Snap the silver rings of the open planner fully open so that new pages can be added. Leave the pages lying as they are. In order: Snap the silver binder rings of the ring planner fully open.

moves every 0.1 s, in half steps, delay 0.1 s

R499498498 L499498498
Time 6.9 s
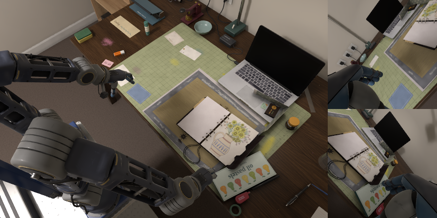C559 R514703300500600500577500564081t513490603i518589604m503590605r489590602e437603294 L443698396500600500423500436080t513510603i518411604m503411605r489410602e371602341

Lm500501500
Li498500500m500516499r500509501
Li496500500m500537488r500536496
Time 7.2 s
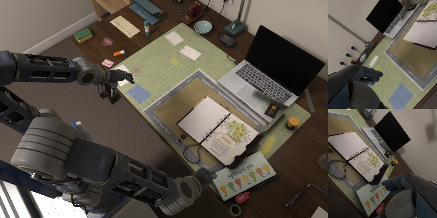C559 R514703300500600500577500564081t513490603i518589604m503590605r489590602e437603294 L443698396500600500423499436080t513510603i518411604m503412605r489410602e371602341

Li496500500m501547468r502553473
Li497500500m502535463r502543457
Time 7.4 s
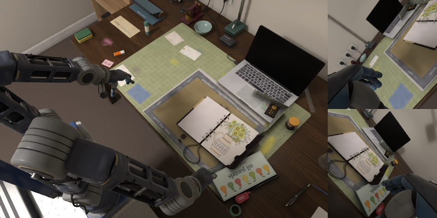C559 R514703300500600500577500564081t513490603i518589604m503590605r489590602e437603294 L443698396500600500423499436072t513510603i515411604m503439599r489435601e371602341

Lm501515474r502520463
R497498499
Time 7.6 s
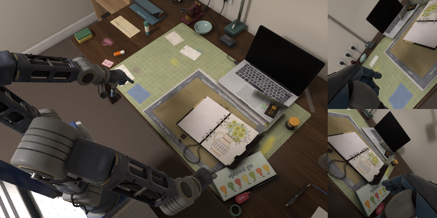C559 R514703300500600500577500564081t513490603i518589604m503590605r489590602e437603294 L443698396500600500423499436061t513510603i513411604m505462572r491466569e371602341

Lm500501495r500501494
Lm500500496r500499496
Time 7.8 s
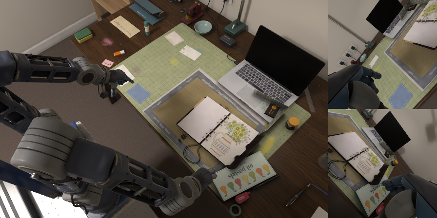C559 R514703300500600500577500564081t513490603i518589604m503590605r489590602e437603294 L443698396500600500423499436060t513511603i513411604m505463566r491467560e371602341

Rm500499500
Ri498500500m500484499r500491501 Lr500499498
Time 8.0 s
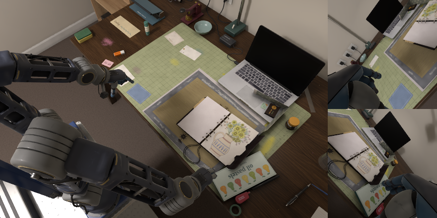C559 R514703300500600500577500564081t513490603i518589604m503590605r489590602e437603294 L443698396500600500423499436060t513511603i513411604m505464563r491467557e371602341

Ri496500500m500463488r500464495
Ri496500500m501453468r502447473
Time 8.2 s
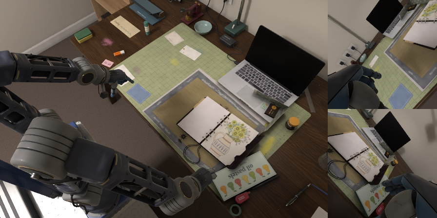C559 R514703300500600500577500564081t513490603i517589604m503579605r489584603e437603294 L443698396500600500423499436061t513511603i513411604m505463563r491466556e371602341

Ri497500500m502465463r502458456
Rm501485474
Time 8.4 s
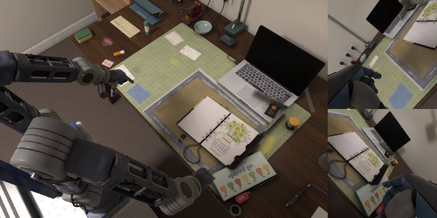C559 R514703300500600500577500564064t513490603i514589604m504544584r490542587e437603294 L443698396500600500423499436061t513511603i513411604m505463563r491466556e371602341

hold
Rm500499495r500499494
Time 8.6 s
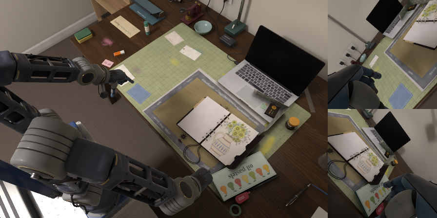C559 R514703300500600500577500564061t513490603i513589604m505537567r491534561e437603294 L443698396500600500423499436061t513511603i513411604m505463563r491466556e371602341

Rt500501500i500499500m500500496r500500496 Lt500499500i500501500
R503500505t500508501i500491500 L507500500499500498500t500492501i500509500
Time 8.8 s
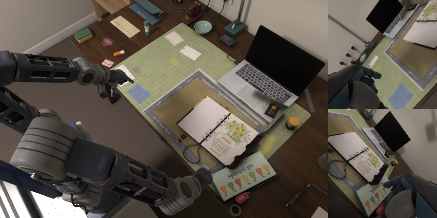C559 R514703300500600500577500564060t513490603i513589604m505536565r491533558e437603294 L443698396500600500423499436060t513511603i513411604m505463563r491466556e371602341

R509502513504500502500t500512496i500486493 L523504499498500497500t500488496i500514493
R517506525506500506500t500511494i500492496 L546510501495498496500t500488494i500508496
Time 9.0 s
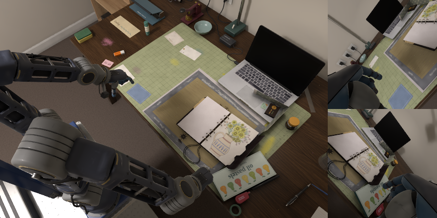C559 R514703301500600500577500564052t513494604i513582604m505537563r491534556e437603294 L444698396500600499423500436052t513506604i513418604m505463563r491466556e371602341

R524510537507498507500t500505494i500496494 L568514501493498493500t500495494i500504494
R528512542509498506500t500503496 L574514499492500491500t500497496
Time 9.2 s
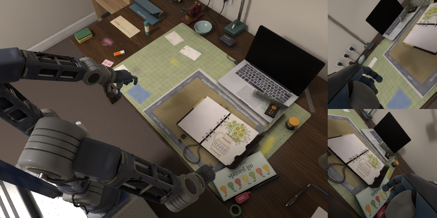C559 R517704305497600503577500564041t513502600i513576600m505537563r491534556e440603294 L450699396502600497424499435041t513497600i513424600m505463563r491466556e376601344

R524510537509498506500t500507500i500492498m500500499r500500499 L565512498493500493500t500494500i500508498m500500499r500500499
R520508535506500506500t500501498i500500499 L560512496493498493500t500499498i500500499
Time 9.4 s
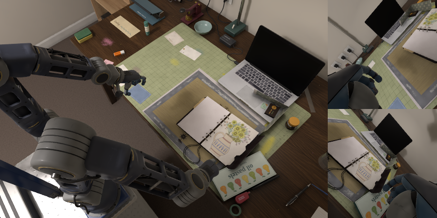C559 R520706309495600506576500565039t513504598i513574598m505537563r491534556e444604295 L459701396505600494424500436039t513496598i513426598m505463563r491466556e382601350

R519510533506500506500 L561512498493498493500
R524512537508498504500 L567516496494498494500e552510540
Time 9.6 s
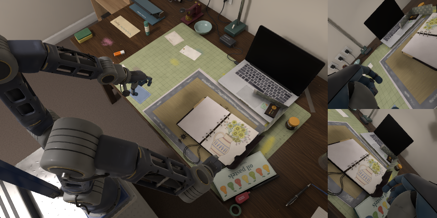C559 R522707313492599508576501565036t513506597i513572597m505537562r491534555e448605295 L465703396507599491424499435036t513494597i513428597m505463562r491466555e386602354

R525514541509498506500m500500501 L573518498493498493500m500500501
R525516546510498508500 L587520498492498491500
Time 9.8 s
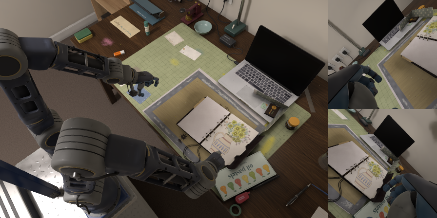C559 R525709317490599511575500566038t513505596i513574597m505537562r491534555e452606296 L472704395509599489424499435038t513495596i513426597m505463562r491466555e391603358

R530520552511500509500 L596524497491498489500
R531522558511498509500 L600526496490498488500
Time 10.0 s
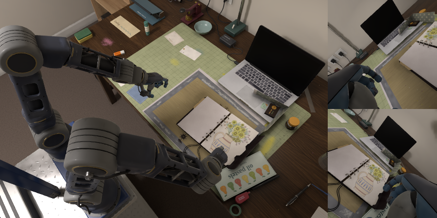C559 R528711323487598514575501566039t513504596i513574597m505537563r491534555e457608296 L482707395512598485424500434038t513496596i513426597m505463563r491466555e400605362

R531526558511498509500 L603528497490498488500
R529530558511498509500 L602530495490498488500
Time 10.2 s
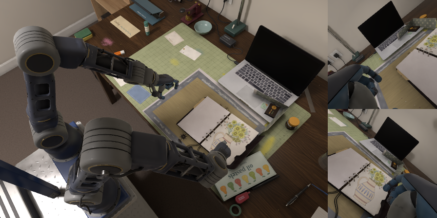C559 R531713329483597518575501567039t513504596i513574597m505537563r491534555e463611298 L494710394516597481425500434038t513496596i513426597m505463563r491466555e409608364

R527532559514498510500 L601534493488498489500
R522534559514500510500 L600536492488498489500
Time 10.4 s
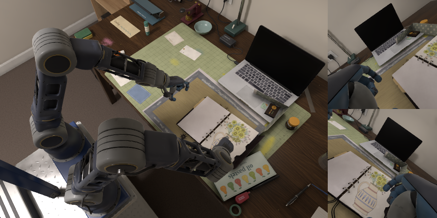C559 R534717336479595522574501567039t513504596i513574597m505537563r491534555e469615299 L505714394520595477425500433038t513496596i513426597m505463563r491466555e418612367

R519538557511500509500 L599538490490498488500
R516542557511498509500 L597542487490498488500
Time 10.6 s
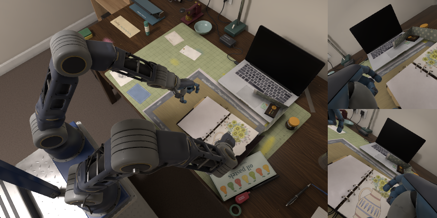C559 R537721343475593527574501567039t513504596i513574597m505537563r491534555e475619300 L516718393524593473426500433038t513496596i513426597m505463563r491466555e426618370

R509546554513498508500 L594548486488498489500
R502548551513498508500 L590552484488498489500
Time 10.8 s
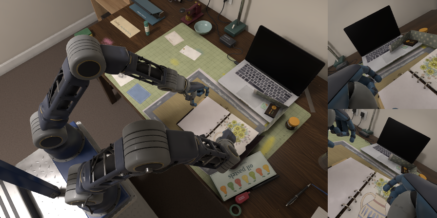C559 R538726349471591530573501568039t513504596i513574597m505537563r491534555e480623302 L527723391528591469426500432038t513496596i513426597m505463563r491466555e434624372

R498548544511498509500 L579554482491498489500
R494546538510498508500 L565552479491498489500
